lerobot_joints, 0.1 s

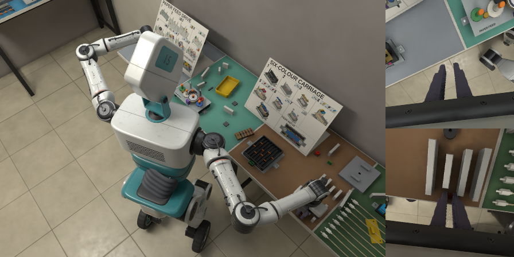R joints 84 142 -95 102 -87 80 -14, 31 -655 813, 1 0 -100, -44 -90 0, 12. L joints 116 49 -107 98 107 -91 2, 470 260 937, 0 0 -100, -69 -72 0, 19. Torso joints 271. Base. Camera -543 -473 2150, 50 27 -82, 40 -92 -6
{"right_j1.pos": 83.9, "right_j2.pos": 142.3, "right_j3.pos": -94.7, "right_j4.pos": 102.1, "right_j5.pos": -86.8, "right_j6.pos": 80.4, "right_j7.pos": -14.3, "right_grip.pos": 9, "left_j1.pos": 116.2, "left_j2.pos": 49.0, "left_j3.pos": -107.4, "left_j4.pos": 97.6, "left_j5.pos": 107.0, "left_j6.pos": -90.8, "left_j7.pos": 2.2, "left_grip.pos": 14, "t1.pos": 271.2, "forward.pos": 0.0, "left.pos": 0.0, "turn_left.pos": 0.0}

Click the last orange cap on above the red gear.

{"right_j1.pos": 83.4, "right_j2.pos": 142.5, "right_j3.pos": -93.7, "right_j4.pos": 102.2, "right_j5.pos": -86.3, "right_j6.pos": 81.0, "right_j7.pos": -14.3, "right_grip.pos": 0, "left_j1.pos": 116.2, "left_j2.pos": 49.0, "left_j3.pos": -107.4, "left_j4.pos": 97.6, "left_j5.pos": 107.0, "left_j6.pos": -90.7, "left_j7.pos": 2.2, "left_grip.pos": 14, "t1.pos": 271.2, "forward.pos": 0.0, "left.pos": 0.0, "turn_left.pos": 0.0}
